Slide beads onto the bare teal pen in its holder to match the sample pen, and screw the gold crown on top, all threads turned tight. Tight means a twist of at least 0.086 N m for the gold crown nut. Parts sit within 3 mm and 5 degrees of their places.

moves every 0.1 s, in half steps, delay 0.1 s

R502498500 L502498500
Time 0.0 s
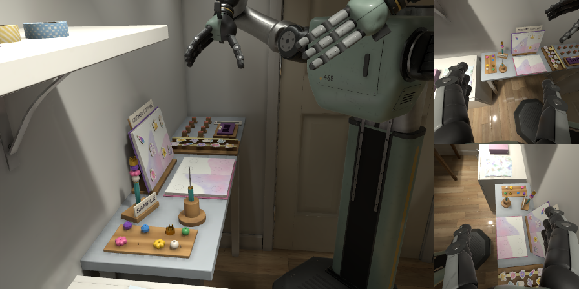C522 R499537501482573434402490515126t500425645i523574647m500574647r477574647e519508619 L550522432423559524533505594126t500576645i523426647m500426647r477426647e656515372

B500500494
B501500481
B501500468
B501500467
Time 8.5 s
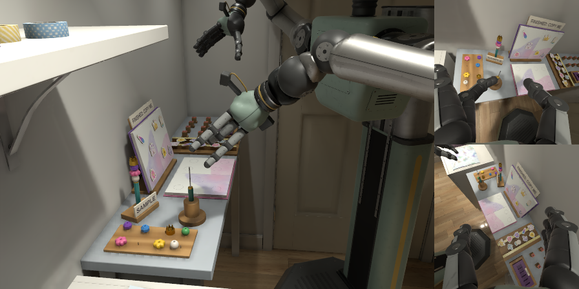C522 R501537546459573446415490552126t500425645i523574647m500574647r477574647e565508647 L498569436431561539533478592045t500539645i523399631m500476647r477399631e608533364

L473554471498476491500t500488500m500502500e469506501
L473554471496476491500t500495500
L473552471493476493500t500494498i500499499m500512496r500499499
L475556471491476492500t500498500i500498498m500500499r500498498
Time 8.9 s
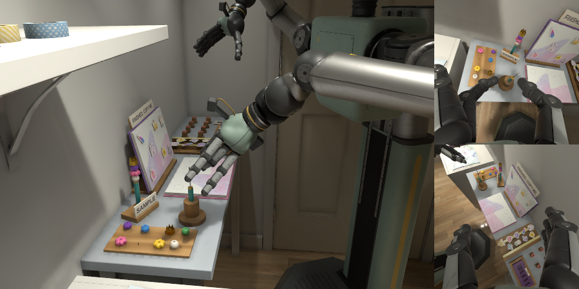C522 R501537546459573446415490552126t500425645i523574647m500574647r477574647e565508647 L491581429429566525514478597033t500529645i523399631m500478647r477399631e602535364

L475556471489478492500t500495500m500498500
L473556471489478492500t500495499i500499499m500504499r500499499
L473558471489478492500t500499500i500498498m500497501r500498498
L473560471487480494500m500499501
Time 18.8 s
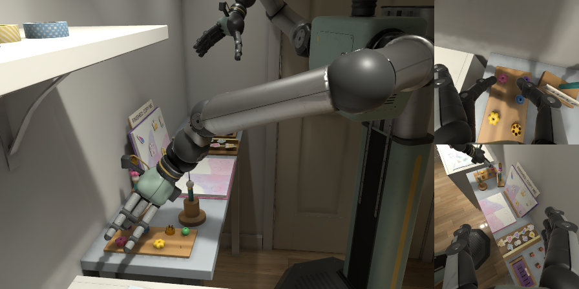C522 R501537546459573446415490552126t500425645i523574647m500574647r477574647e565508647 L447612419433574500500500600034t500526645i523401632m500475647r477401632e557529383

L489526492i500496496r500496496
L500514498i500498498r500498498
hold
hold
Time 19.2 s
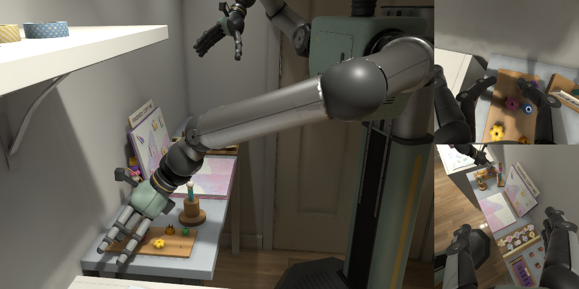C522 R501537546459573446415490552126t500425645i523574647m500574647r477574647e565509647 L444617417433574500501500600034t500526645i523397629m500475647r477397629e555532385

hold
hold
L502488500500492500500
L502476502502484500500
L503466505502474498500
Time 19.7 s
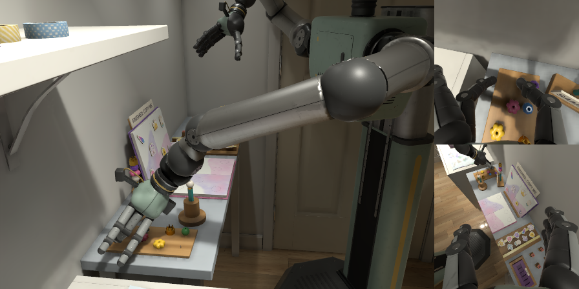C522 R501537546459573446415490552126t500425645i523574647m500574647r477574647e565508647 L444617417433574499498500600034t500526645i523397629m500475647r477397629e555532385

L505462505501466496500
L507462507501462496500
L511466508500462498500
L515472509500462498500
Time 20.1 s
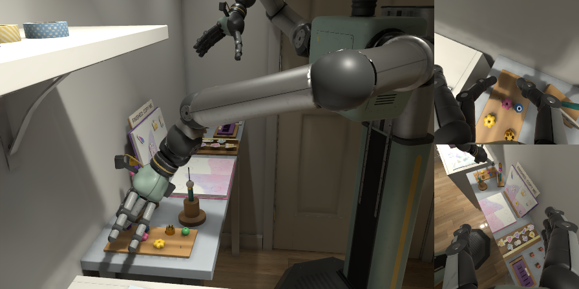C522 R501537546459573446415490552126t500425645i523574647m500574647r477574647e565508647 L445609418436576485476499597034t500526645i523397629m500475647r477397629e551529389

L519476509503460496500
L521488510503460496500
L522500512501462496500e458500551
L520512512501462496500e457502557
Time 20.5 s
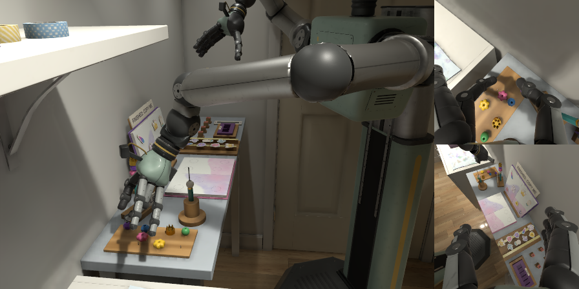C522 R501537546459573446415490552126t500425645i523574647m500574647r477574647e565508647 L449605420445577469449498586034t500526645i523397629m500475647r477397629e544527396

L519520509501462496500e458502561
L515526507501462496500e457496569
L509526504501462496500e458494576
L506526503503464496500e464496573
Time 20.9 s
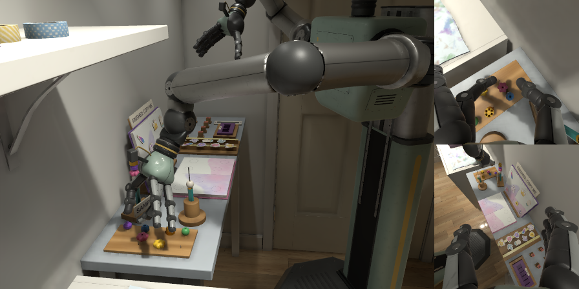C522 R501537546459573446415490552126t500425645i523574647m500574647r477574647e565508647 L453610421458579456427499568034t500526645i523397629m500475647r477397629e536527408

L506528501503468496500e470506566
L504524501500478498500e478512551
L504518501500486500500e485510536
L504508499500492500500
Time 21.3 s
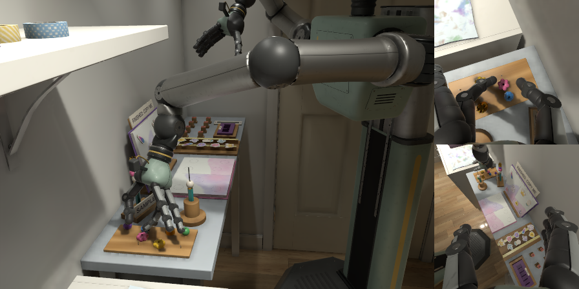C522 R501538546459573446415490552126t500425645i523574647m500574647r477574647e565508647 L453616422470581449414500550034t500526645i523397629m500475647r477397629e530527421

hold
hold
hold
hold
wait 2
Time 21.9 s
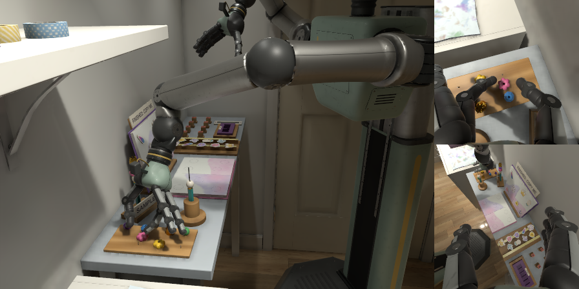C522 R501537546459573446415490552126t500425645i523574647m500574647r477574647e565508647 L454617422472581448412500547034t500526645i523397629m500475647r477397629e529528424

L501498496
hold
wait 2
L508508501
L512518502
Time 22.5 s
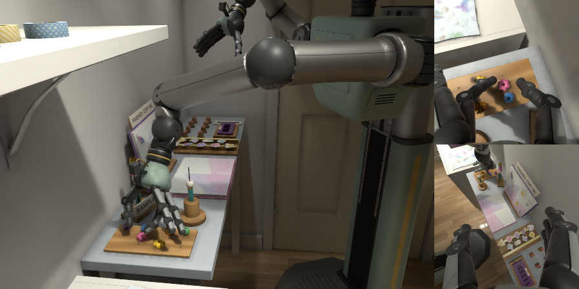C522 R501537546459573446415490552126t500425645i523574647m500574647r477574647e565508647 L454617422472581448412500547034t500526645i523397629m500475647r477397629e529528423

L510522502
L506522501
L504518501
L502512498
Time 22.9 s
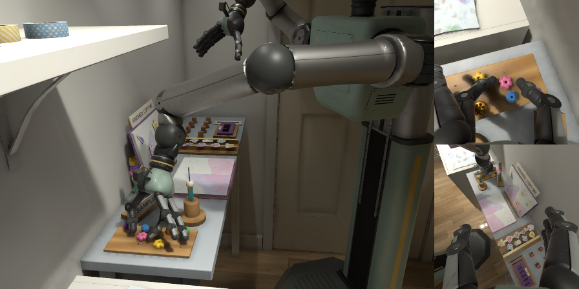C522 R501537546459573446415490552126t500425645i523574647m500574647r477574647e565508647 L455622422472581448412500547034t500526645i523397629m500475647r477397629e529530424

L502504498
hold
hold
Lt500498500m500503500
Lt500495500m500506500
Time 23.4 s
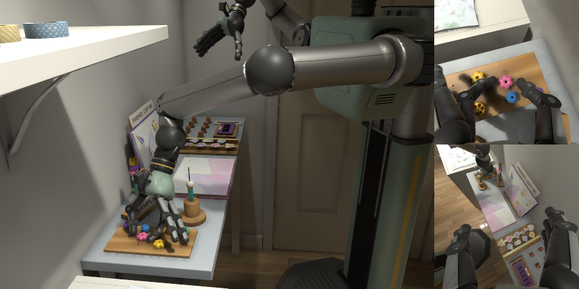C522 R501537546459573446415490552126t500425645i523574647m500574647r477574647e565508647 L455623423472581448412500547034t500526645i523397629m500475647r477397629e529531424

hold
L504500499t500495500m500506500
Lt500495500m500506500
Lt500495500m500506500
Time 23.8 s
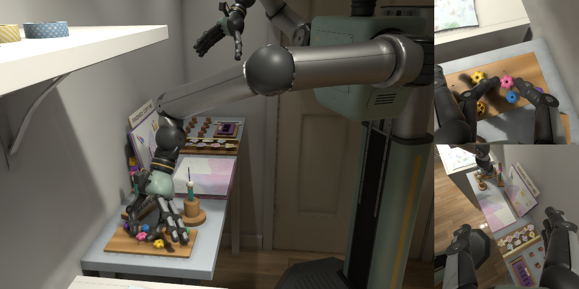C522 R501537546459573446415490552126t500425645i523574647m500574647r477574647e565508647 L455623423472581448412500547024t500523645i523397629m500481647r477397629e529531424

Lt500498499i500501501m500504498r500501501
Lt500497498i500505504m500506497r500505504
L502498498i500506505r500506505
L502494498t500495499i500506505m500507498r500506505
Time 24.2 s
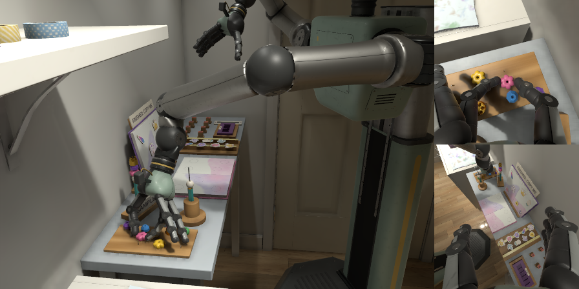C522 R501537546459573446415490552126t500425645i523574647m500574647r477574647e565508647 L455623423472581448412500547022t500522645i523399631m500482647r477399631e529531424

L502484498t500494499i500506504r500506504
L506464501500504500500i500506504r500506504
L509444504500510500500i500505504r500505504e509450485
L517430509500520500500m500502500e517432473
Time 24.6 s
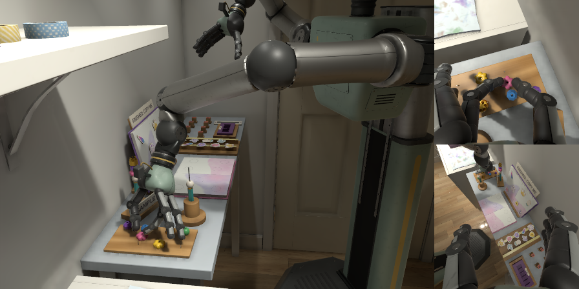C522 R501538546459573446415490552126t500425645i523574647m500574647r477574647e565508647 L455618423471581449413500549012t500517644i523407636m500488645r477407636e529529422

L525420517500530500500t500501501i500490493m500498501r500490493e528424458
L524440513502526500500t500498501m500501501e525442466
L511476504t500497501m500502501e510478488
Lm500503501
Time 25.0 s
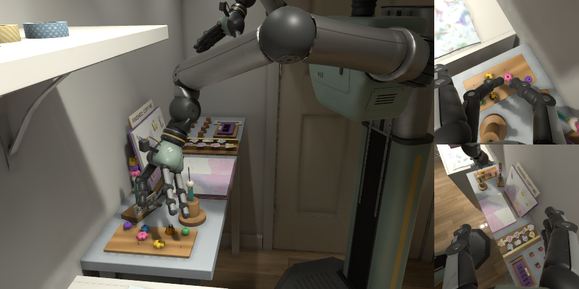C522 R501537546459573446415490552126t500425645i523574647m500574647r477574647e565508647 L459605426462581455423500564011t500517645i523400632m500488646r477400632e534514415

Lt500495500m500504500
Lt500495500m500505500
Lt500495500m500505500
Lt500495500m500504500
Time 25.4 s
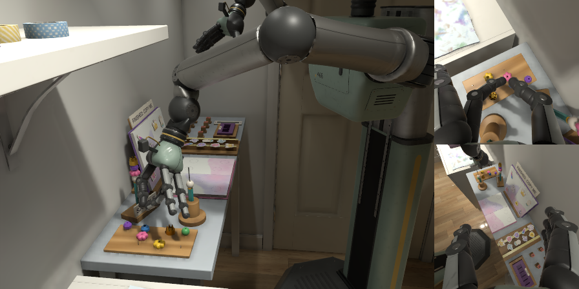C522 R501538546459573446415490552126t500425645i523574647m500574647r477574647e565508647 L459605426463581455423500563001t500512645i523399631m500493647r477399631e535514415

Lt500495500
Lt500498499m500504498
Lt500497498i500501500m500507497r500501500
Lt500497498i500502502r500502502
hold
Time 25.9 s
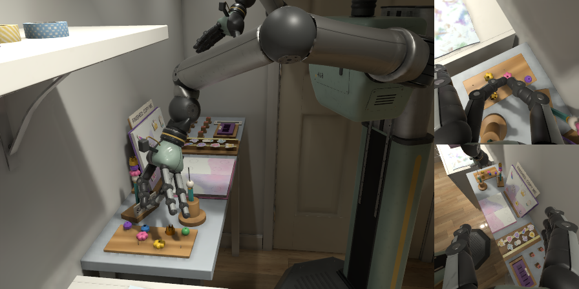C522 R501537546459573446415490552126t500425645i523574647m500574647r477574647e565508647 L459605426463581455423500563000t500509645i523400631m500495647r477400631e534514415

L500502498t500500499i500498499m500501499r500498499
L499506496t500509500i500497497m500490500r500497497
L494512491t500516500i500496496m500482500r500496496
L490516488500496500500t500516500i500496496m500481500r500496496
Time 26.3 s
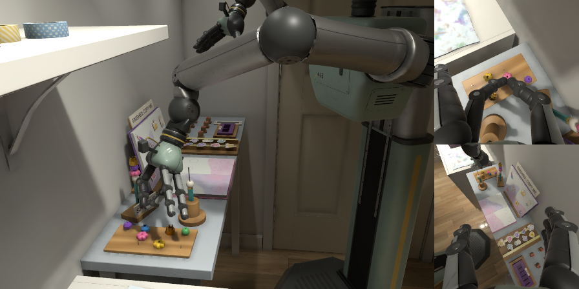C522 R501537546459573446415490552126t500425645i523574647m500574647r477574647e565508647 L458606426463581455423500563000t500511644i523402633m500494646r477402633e534514415

L490518488500492500500
L490518490500486498500
L493516493500484498500t500503500
L495516495500484500500
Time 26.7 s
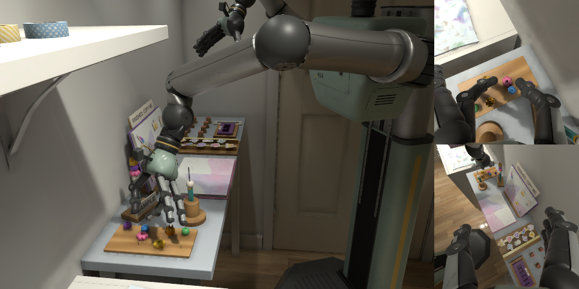C522 R501537546459573446415490552126t500425645i523574647m500574647r477574647e565508647 L456610423466581453419500559032t500525645i523398629m500476646r477398629e532518418

L499516496500486502500
L501518496500488502500
L500516498500492502500
L500518498500494502500
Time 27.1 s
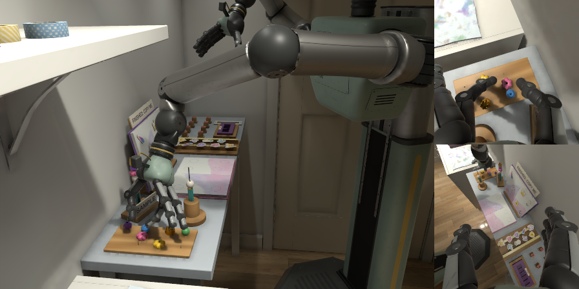C522 R501537546459573446415490552126t500425645i523574647m500574647r477574647e565508647 L455614422471581449413500550034t500526645i523398629m500475646r477398629e530522423

L500514498
L502510498
L502504498
hold
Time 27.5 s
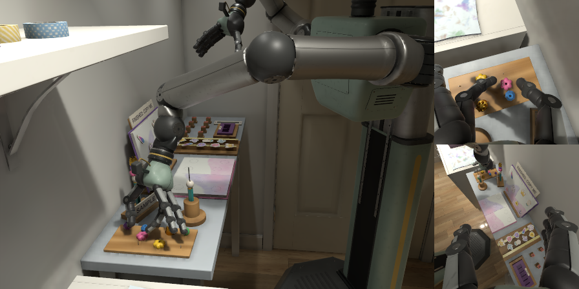C522 R501537546459573446415490552126t500425645i523574647m500574647r477574647e565508647 L455617422472581448412500547034t500526645i523398629m500475646r477398629e529525424

hold
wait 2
L504508503
L505518505
L503522505
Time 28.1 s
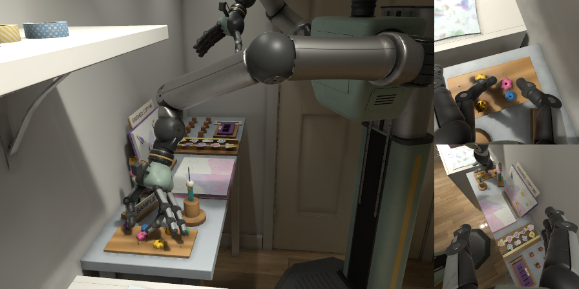C522 R501537546459573446415490552126t500425645i523574647m500574647r477574647e565508647 L455618423472581449412500547034t500526645i523398629m500475646r477398629e529525424

L502520502
L502516498
L504510499
L504504499
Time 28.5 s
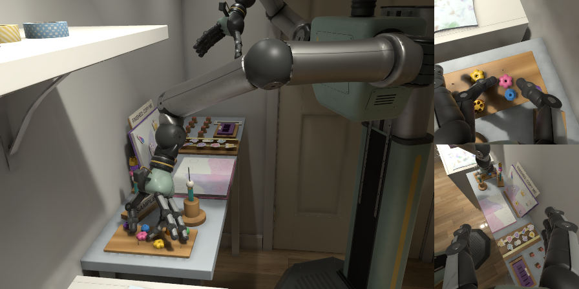C522 R501537546459573446415490552126t500425645i523574647m500574647r477574647e565508647 L455623423472581448412500547034t500526645i523398629m500475646r477398629e528529426

L502500498
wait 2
Lt500497500m500503500
Lt500496500m500504500
Lm500504500
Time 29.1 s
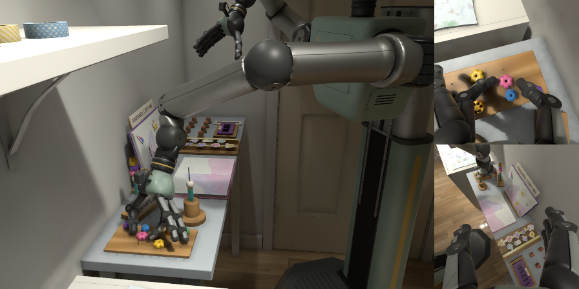C522 R501537546459573446415490552126t500425645i523574647m500574647r477574647e565508647 L455624423472581449412500547033t500526645i523398629m500475646r477398629e528529425

L503500496t500496500m500504500
Lt500496500m500504500
Lt500496500m500504500
Lt500496500m500504500
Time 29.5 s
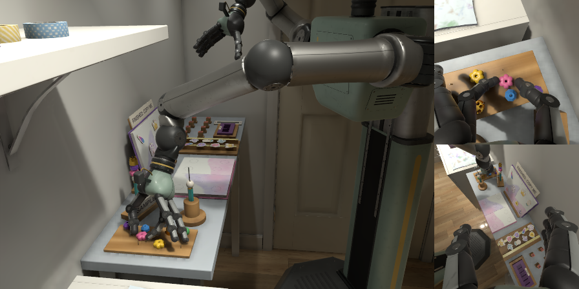C522 R501537546459573446415490552126t500425645i523574647m500574647r477574647e565508647 L455623423472581449412499547025t500523645i523398629m500480646r477398629e528529425

Lt500495500m500504500
Lt500499500m500501500
Lt500497499i500502502m500505498r500502502
L502498498i500503503r500503503
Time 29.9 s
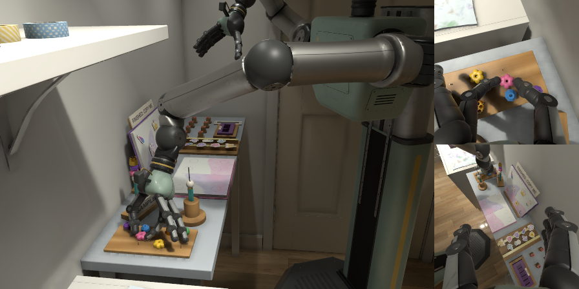C522 R501537546459573446415490552126t500425645i523574647m500574647r477574647e565508647 L455623423472581449412499547021t500521645i523398629m500482647r477398629e528529425

L502492498t500496499i500504504m500506498r500504504
L504476499500502500500i500506505m500505499r500506505
L508452501500506500500i500506505m500504499r500506505
L513434506500514500500i500505504r500505504
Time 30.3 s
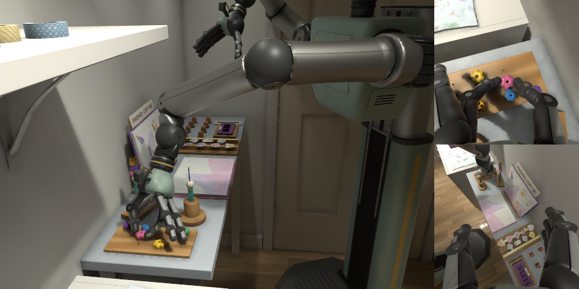C522 R501538546459573446415490552126t500425645i523574647m500574647r477574647e565508647 L455620423471581449412500548019t500520645i523402633m500483646r477402633e529525423

L522424512500526500500i500504503r500504503
L529422518500532500500
L533432520500534498500
L536442523500536498500
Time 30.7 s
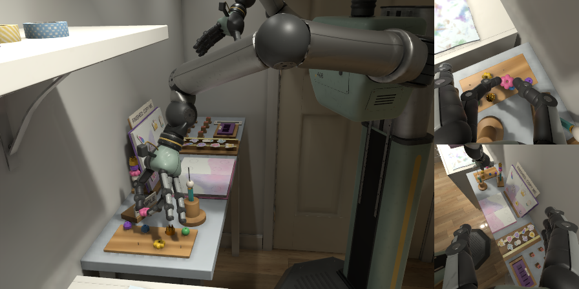C522 R501537546459573446415490552126t500425645i523574647m500574647r477574647e565509647 L459606426463581454422500562019t500520645i523407637m500483646r477407637e534515415

L538448525500536500500i500502501r500502501
L543450530500536500500e540458459
L550452536502536498500e541460463
L552458536502532498500
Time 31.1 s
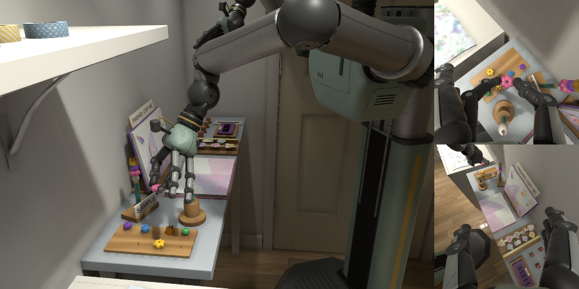C522 R501537546459573446415490552126t500425645i523574647m500574647r477574647e565509647 L466594432452581465441500581019t500520645i523409638m500483646r477409638e542505405

L551466534500526500500
L541476530500518500500
L531486522e508480503
L518492511e502480511
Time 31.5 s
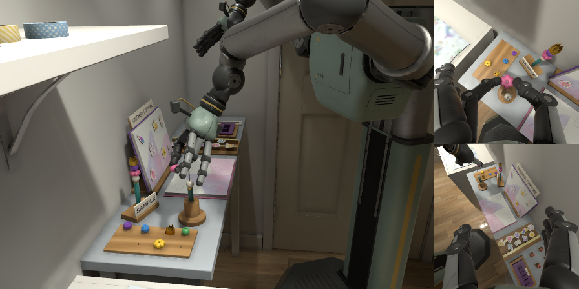C522 R501537546459573446415490552126t500425645i523574647m500574647r477574647e565509647 L477587440446581476459500591019t500520645i523409638m500483646r477409638e549499400

hold
hold
L502500498
hold
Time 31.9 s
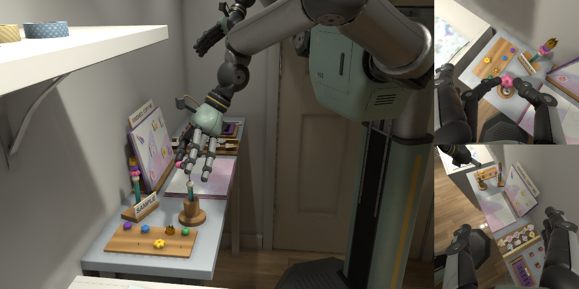C522 R501538546459573446415490552126t500425645i523574647m500574647r477574647e565508647 L479586442446581476459500591019t500520645i523409638m500483646r477409638e550497401

hold
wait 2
L511498504
L518500511
L520498514e498490510
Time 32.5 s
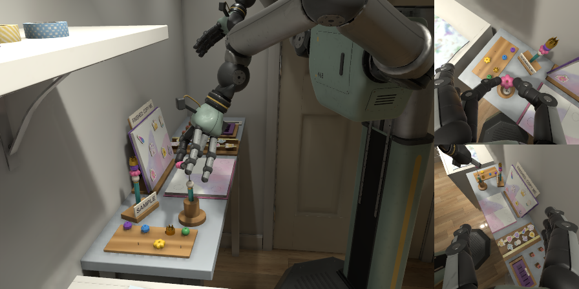C522 R501537546459573446415490552126t500425645i523574647m500574647r477574647e565508647 L480586442446581476459500591019t500520645i523409638m500483646r477409638e550497401

L518498511e500482512
L515500507e500482512
L509502504e500486510
L504504501e499494506
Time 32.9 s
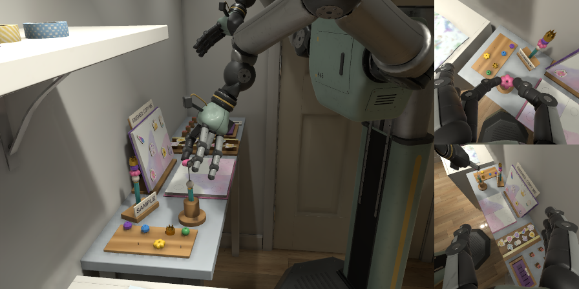C522 R501537546459573446415490552126t500425645i523574647m500574647r477574647e565508647 L483586445446581476459500591019t500520645i523409638m500483646r477409638e549494404

L502504498
R502498498 L502506498
L502510498
L502520498
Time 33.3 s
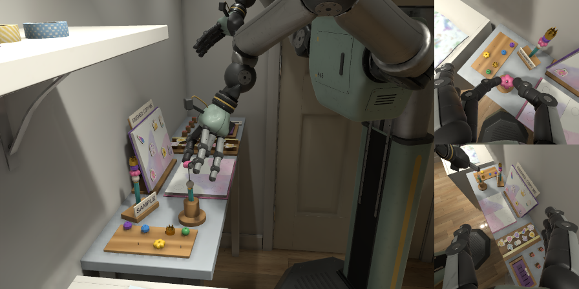C522 R501537546459573446415490552126t500425645i523574647m500574647r477574647e565508647 L483588445446581476459500591019t500520645i523409638m500483646r477409638e549493405

L502530498
L502532498
L502530498
L504522499
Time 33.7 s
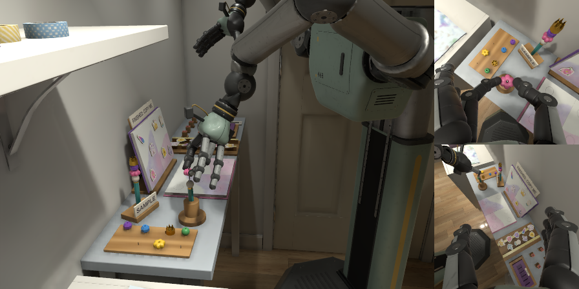C522 R501538546459573446415490552126t500425645i523574647m500574647r477574647e565508647 L483593445446581476459500591019t500520645i523409638m500483646r477409638e547496405

L502512498
hold
hold
hold
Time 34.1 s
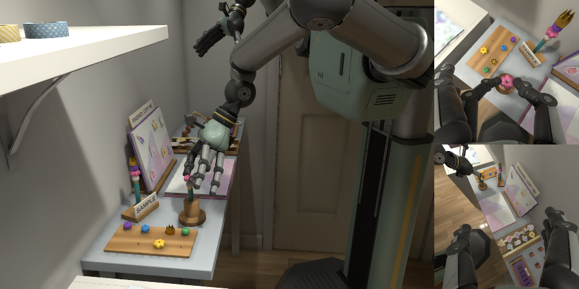C522 R501537546459573446415490552126t500425645i523574647m500574647r477574647e565508647 L483597445446581476459500591019t500520645i523409638m500483646r477409638e546499405

L502498498500502500500t500498499m500502499
Lt500499500m500501500
Lt500501500m500499500
L502496498
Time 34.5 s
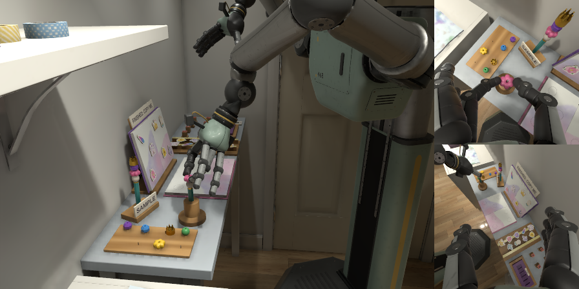C522 R501537546459573446415490552126t500425645i523574647m500574647r477574647e565508647 L483597445446581476460500592020t500520645i523409638m500483646r477409638e546499405

L500478498t500502500m500499500
L494456497500498498500t500502500i500499500m500498500r500499500
L476432489503498494500t500503500i500494496m500496500r500494496
L452420483506498491500i500492494m500496500r500492494e523468496
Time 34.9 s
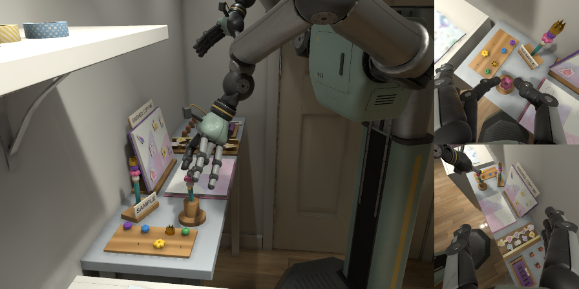C522 R501537546459573446415490552126t500425645i523574647m500574647r477574647e565508647 L482591444447582476459500591023t500522645i523408637m500481646r477408637e547496404

L427436475506498487500i500492493r500492494e507480507
L410464469507496485500i500494495r500494495e484502519
L403498466509496483500i500496496r500496496e464524530
L406530467509498483500e452538538
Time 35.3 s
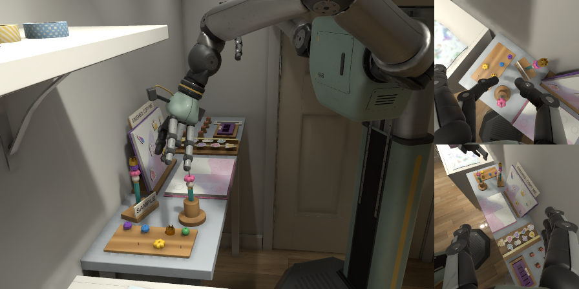C522 R501537546458573446415490552126t500425645i523574647m500574647r477574647e565508647 L465580439457588480457500590028t500524645i523399631m500478647r477400631e549493406

L420558469509498483500
L435576476509496485500i500499499
L453592481507496485500
L466598486506498487500r500499500
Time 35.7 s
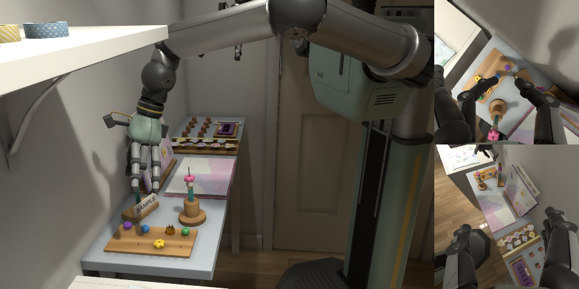C522 R501538546459573446415490552126t500425645i523574647m500574647r477574647e565508647 L448593434469594485455500589028t500524645i523398629m500478647r477398629e538503415

L479596490506498489500i500499500
L491584494505498493500
L498564498503498496500
L501542496
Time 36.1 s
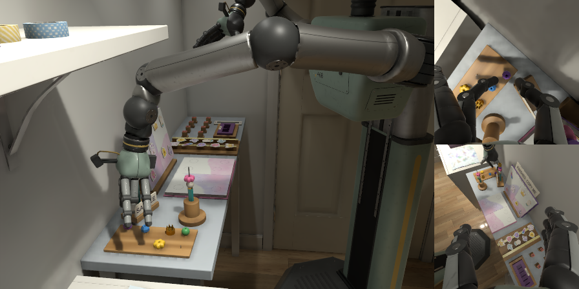C522 R501538546459573446415490552126t500425645i523574647m500574647r477574647e565508647 L444613432478597489454500589028t500524645i523397628m500478647r477397629e530518423

L502520498500500500500
hold
hold
hold
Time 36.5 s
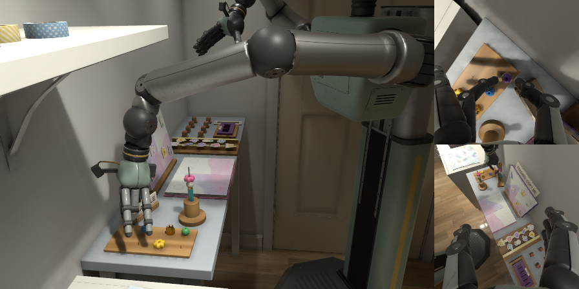C522 R501537546459573446415490552126t500425645i523574647m500574647r477574647e565508647 L444617433478597489454500589028t500524645i523397629m500478647r477397629e529522425

hold
L502506498
L502516500
L502520500
L502518500
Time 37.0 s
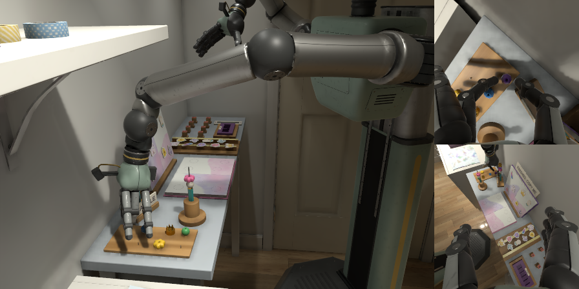C522 R501537546459573446415490552126t500425645i523574647m500574647r477574647e565508647 L444620433478597489454500589028t500524645i523397629m500478647r477397629e529523425

L504514499e498522502
L504508499e498518500
Le498510502
L502500498
